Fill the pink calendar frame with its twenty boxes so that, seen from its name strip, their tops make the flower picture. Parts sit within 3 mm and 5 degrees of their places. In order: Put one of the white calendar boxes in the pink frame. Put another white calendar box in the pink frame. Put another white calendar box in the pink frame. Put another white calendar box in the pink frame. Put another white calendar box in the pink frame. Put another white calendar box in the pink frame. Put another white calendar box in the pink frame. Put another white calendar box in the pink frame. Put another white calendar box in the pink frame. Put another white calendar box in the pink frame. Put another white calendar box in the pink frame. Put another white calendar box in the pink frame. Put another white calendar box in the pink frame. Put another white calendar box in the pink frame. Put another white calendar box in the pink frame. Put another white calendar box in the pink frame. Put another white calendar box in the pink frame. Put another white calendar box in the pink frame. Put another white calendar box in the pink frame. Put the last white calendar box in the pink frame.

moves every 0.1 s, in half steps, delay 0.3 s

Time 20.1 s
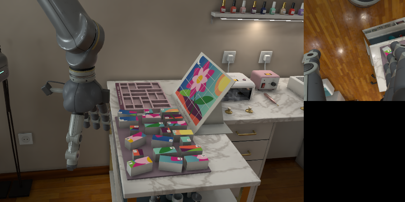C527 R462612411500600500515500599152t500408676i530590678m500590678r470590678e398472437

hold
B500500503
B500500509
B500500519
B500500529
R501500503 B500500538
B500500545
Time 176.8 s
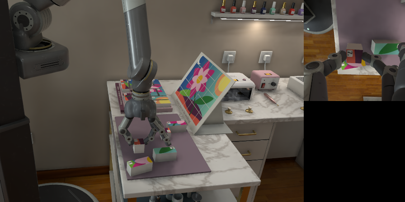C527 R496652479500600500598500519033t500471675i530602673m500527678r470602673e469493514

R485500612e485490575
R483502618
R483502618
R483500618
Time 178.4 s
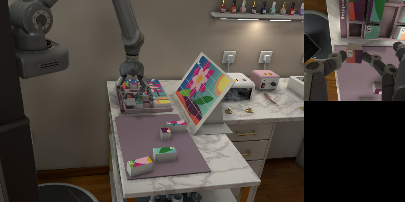C527 R483651573500600500598500518033t500471675i530595676m500527678r470595677e439494578

R501536504
R500524500
hold
hold
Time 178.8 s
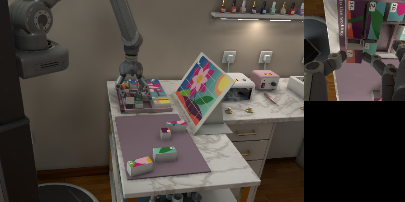C527 R482657579500600500598500518033t500471675i530595676m500527678r470595677e441499581

hold
hold
R500506500
R500510500498500502500
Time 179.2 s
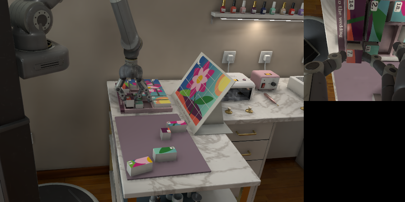C527 R482659579500600500598500518033t500471675i530595676m500527678r470595677e442499581

R500512500
R500510500
R500506500
Rt500507498m500490497
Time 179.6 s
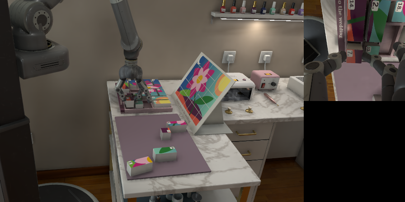C527 R482661579499600500598501518033t500471675i530595676m500527678r470595677e443501582

R500502500t500502499m500497499
Rt500499500m500501500
Rt500498500m500502500
Rt500497500m500503500
Rt500497500
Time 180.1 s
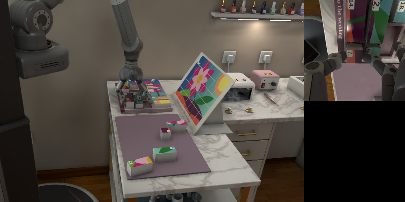C527 R482662580499600500598501519034t500470675i530595676m500527678r470595677e444502582

Rm500502500
Rt500499500m500502500
hold
hold
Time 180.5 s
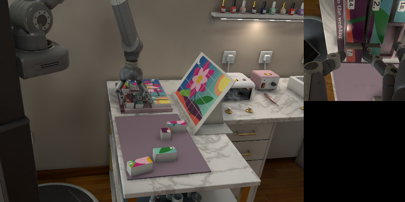C527 R482662580499600500598501518039t500467676i530595676m500530678r470595677e444502582

R500488500500500498500
R500476498
R500464488500504500500i500514493r500515492
R504460473500508500500i500517491r500520488
R509470450500516500500t500499500i500519488m500501500r500521487
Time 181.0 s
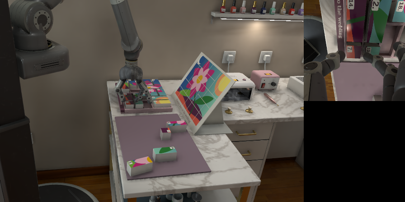C527 R482658579500600500598500518041t500467676i530595676m500531678r470595677e442500581

R511484426500524500500i500516489r500516489
R515494401500530500500i500513490r500512491e538488456
R517500386500536500500r500507494
R516502380500538500500i500505496
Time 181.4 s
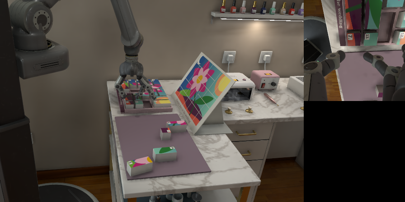C527 R484653569500600500600500506042t500466676i530614665m500532678r470617664e443494575

R516500380500538502500r500502498
R516500380500538500500r500504496
R516502380500538500500i500501499
R516500380500538500500
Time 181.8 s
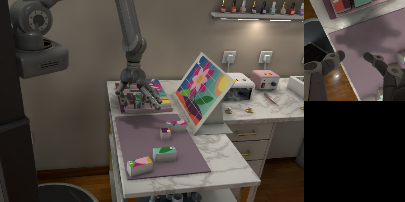C527 R488653543500600500598500478043t500466676i530624657m500532678r470621660e454493562

R516500380498538500500r500503497e537514450
R516500380498538500500e535520452
R516500380500538500500e537522448
R518500380500538500500
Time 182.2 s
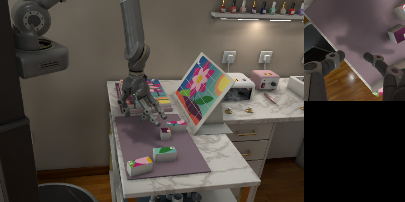C527 R491653516500600500587500451043t500466676i530625657m500532678r470621660e463494548

R518500380500536500500r500503497
R517500382498536498500
R517500384498538498500
R515504399500532500500r500503497
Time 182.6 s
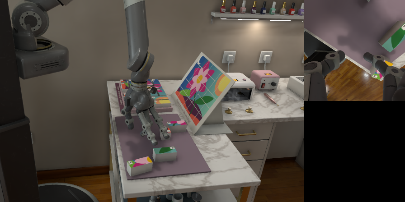C527 R495653490499600501569501428043t500466676i530625657m500532678r470620661e472500535

R511510415500526500500
R507518442498518498500r500503497
R503520465498512498500r500503497
R502512486r500506494
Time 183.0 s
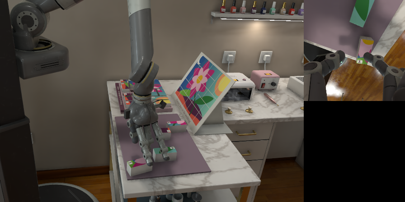C527 R498654467499600501549501413043t500466676i530625657m500532678r470619662e478507524

hold
R500500500
hold
R500504500
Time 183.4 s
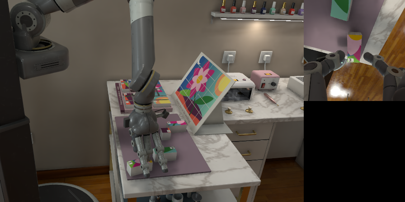C527 R499657462500600500544500410043t500466676i530625657m500532678r470618663e480511521

R500518500
R500532500
R500536500
R498530500
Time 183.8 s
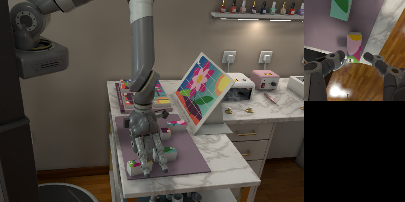C527 R498659462500600500544500410043t500466676i530625657m500532678r470619662e481512520

R500518500
R500510500t500504500m500497500
Rm500496500
Rt500504500m500496500
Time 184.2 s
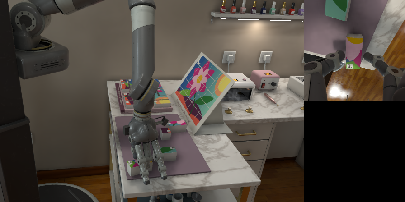C527 R498665462500600500544500410043t500466676i530625657m500532678r470619662e483516518

Rt500499500m500496500
Rt500502500i500499501
R500500500t500506499i500494505m500492498r500503498
Rt500510497i500493506m500488496r500498501
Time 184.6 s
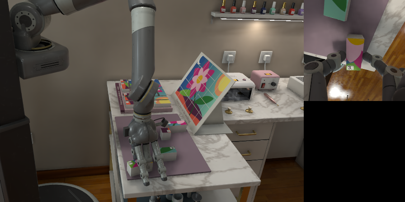C527 R498666462500600500544500410036t500469676i530625657m500529678r470619662e483517518

Ri500493506m500488496r500494504
Rt500510497i500492506m500486496r500492506
Ri500492506r500492505
R500496500t500509498i500492506r500492505
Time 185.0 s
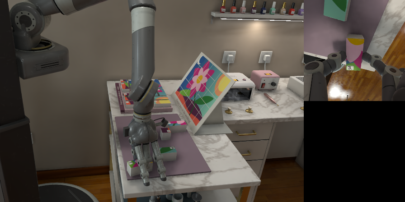C527 R498666462500600500544500410033t500471675i530619662m500527677r470617664e483517518

R500482500i500492505r500492505
R500464500i500492505r500492505
R500448502i500492505r500492505
R498440502i500492505r500492504e480462525
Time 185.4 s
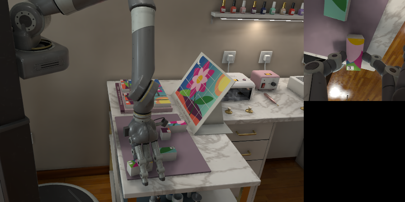C527 R499664462500600500544500410033t500471675i530610669m500527677r470607670e483515518

R498452512
R498468529
R498482553500504500500r500497501
R498490579
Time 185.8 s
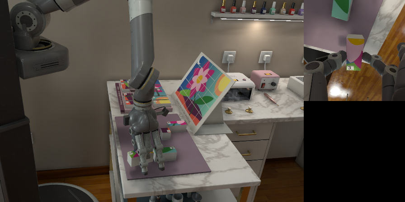C527 R498653464500600500544500410032t500471675i530601674m500527678r470598675e478507523

R496496606500504502500
R494500622500506502500
R495502626500506500500
R493502626502506500500
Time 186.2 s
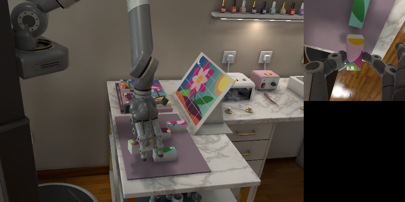C527 R498650480500600500542500409032t500471675i530599675m500527678r470595676e474503535

R493500626502506502500
R495500628500506502500e451498590
R493502628500506500500e447502589
R493502628502506500500e444504581
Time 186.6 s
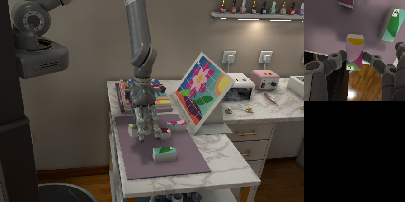C527 R497650508500600500537500407032t500471675i530599675m500527678r470595676e465500554

R495500626502504500500
R495500626502504500500
R495500628500506500500
R495500628500506500500
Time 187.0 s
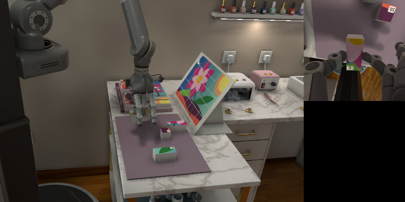C527 R495651536500600500533500406032t500471675i530599675m500527678r470595676e452500573

R493502628502506500500
R493502628502506500500
R495500626502506502500
R495500628502504500500
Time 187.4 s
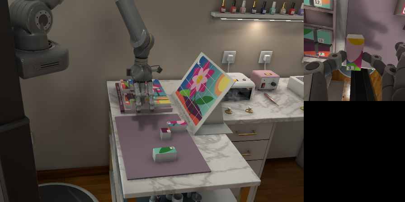C527 R494651565500600500528499404032t500471675i530599675m500527678r470595676e437504588

R495500626500504500500
R493500626500506500500e448540542
R493502628502506500500e455542537
R495502624502506500500e464542532
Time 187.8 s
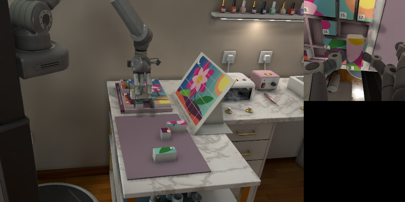C527 R493651597500600499523499403032t500471675i530599675m500527678r470595676e425510598

R496504608502504500500e474542526
R495508590502504500500
R497512561
R499518536502500502500
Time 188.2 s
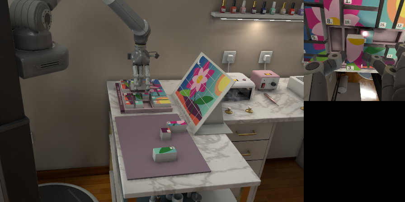C527 R491652620500600499520499402032t500471675i530599675m500527678r470595676e416520606

R504528516501500510500
R509536503498500516500
R506524499
R502508498501500504500
